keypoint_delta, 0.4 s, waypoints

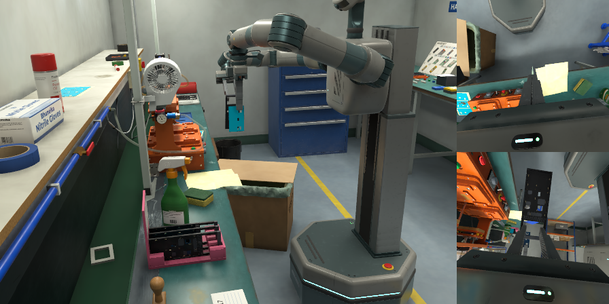R 6 405 1925, 10 58 -81, 99 -1 12, 35. L 31 374 1597, -1 100 0, 13 0 -99, 0. Base. Camera 632, -1 33 94, 100 3 0

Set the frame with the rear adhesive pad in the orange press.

R484560448498424463512423465 L466492556501500505503500496
